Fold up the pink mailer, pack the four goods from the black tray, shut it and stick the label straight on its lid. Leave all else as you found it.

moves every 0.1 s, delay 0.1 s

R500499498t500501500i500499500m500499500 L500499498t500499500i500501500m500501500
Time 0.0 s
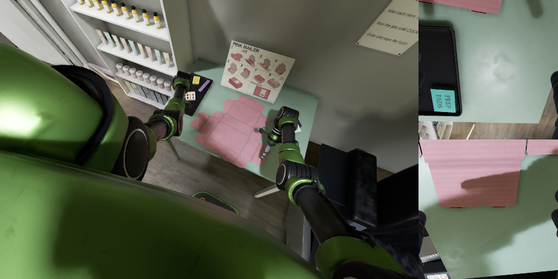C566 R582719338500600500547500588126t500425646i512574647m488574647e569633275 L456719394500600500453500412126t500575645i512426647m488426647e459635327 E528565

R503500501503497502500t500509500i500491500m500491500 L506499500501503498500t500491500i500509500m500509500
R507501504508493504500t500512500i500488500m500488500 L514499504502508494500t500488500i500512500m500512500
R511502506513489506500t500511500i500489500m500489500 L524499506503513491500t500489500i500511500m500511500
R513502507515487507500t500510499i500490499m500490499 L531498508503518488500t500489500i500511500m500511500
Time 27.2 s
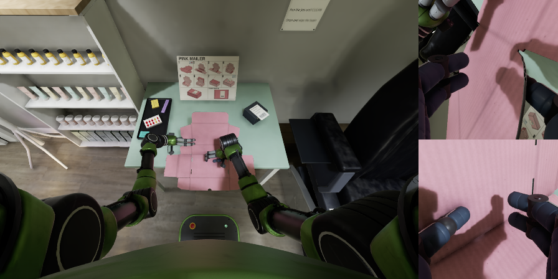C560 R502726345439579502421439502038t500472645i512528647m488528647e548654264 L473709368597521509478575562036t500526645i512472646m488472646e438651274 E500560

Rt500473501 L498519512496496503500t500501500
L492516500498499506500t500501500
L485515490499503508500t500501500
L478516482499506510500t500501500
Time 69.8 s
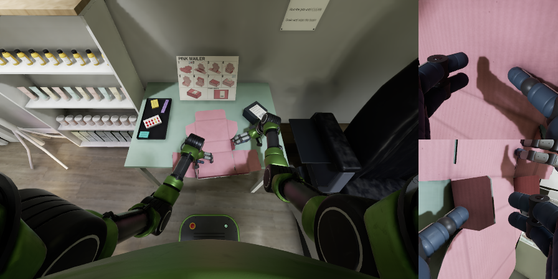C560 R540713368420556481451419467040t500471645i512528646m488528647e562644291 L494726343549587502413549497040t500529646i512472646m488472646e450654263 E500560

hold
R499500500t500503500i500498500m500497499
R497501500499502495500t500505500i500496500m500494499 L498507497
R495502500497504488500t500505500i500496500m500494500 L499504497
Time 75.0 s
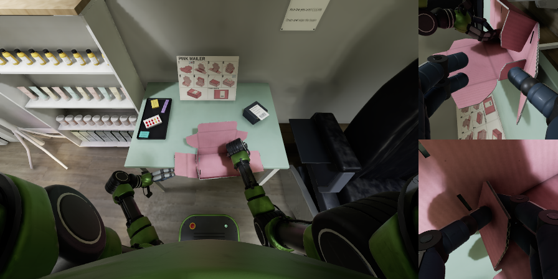C560 R533724351477591535406470518000t500496642i512511646m488507646e552656253 L450701313592520534477597504040t500529646i512472646m488472646e457654229 E500560

Rt500519490m500474484 L491564487502472482500
L498565490502471483500
L504560494502473485500
L507553496502476488500
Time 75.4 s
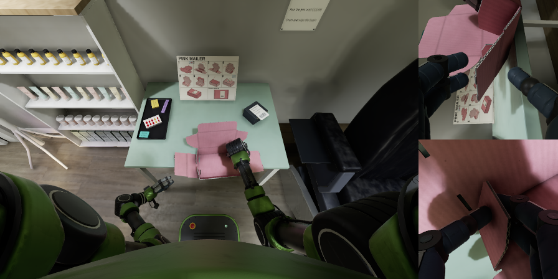C560 R533724351477591535406470518000t500496642i512511646m488507646e552656253 L446721309580500560497600503040t500529646i512472646m488472646e460654233 E500560

L506537497501483493500
Rt500518491i500473483 L504521498
hold
hold
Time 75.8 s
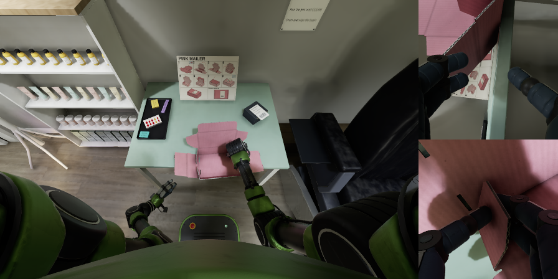C560 R533724351477591535406470518000t500496642i512511646m488507646e552656253 L448732309567493574505600505040t500529646i512472646m488472646e458655236 E500560

hold
hold
R499505497 L503501513t500503500i500498500m500497500
R499506496 L505503525500501500500t500511500i500489500m500489500
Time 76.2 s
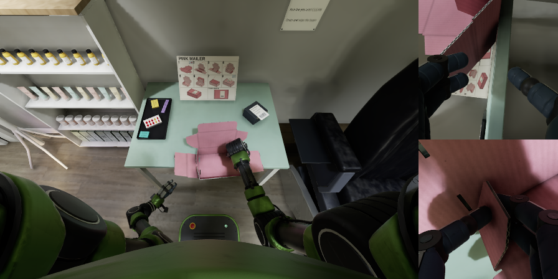C560 R533724351477591535406470518000t500496642i512511646m488507646e552656253 L448732310567493574504600505040t500529646i512472647m488472646e458655235 E500560

R499507496 L506504534t500518500i500482500m500482500
R499506496t500517492i500473482 L506503534500502499500
L506499527500505499500
L506493519500509500500
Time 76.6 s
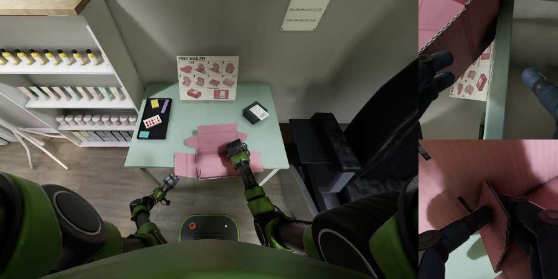C560 R533724351477591535406470518000t500496642i512511646m488507646e552656252 L450733319568493573505600505072t500545646i512456647m488456647e452655237 E500560

L510483512501517500500i500499500
L513475508500525500500
L517471506499531503500
L518470505496533507500
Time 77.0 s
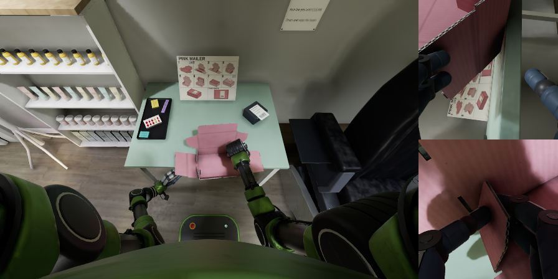C560 R533724351477591535406470518000t500496642i512511646m488507646e552656252 L454727323583493555506600504075t500547646i512454647m488454646e446656241 E500560

L521471504493530514500
Rt500517493i500472481m500474484 L522471503491523521500
L525472501490516528500
L527474500490509532500
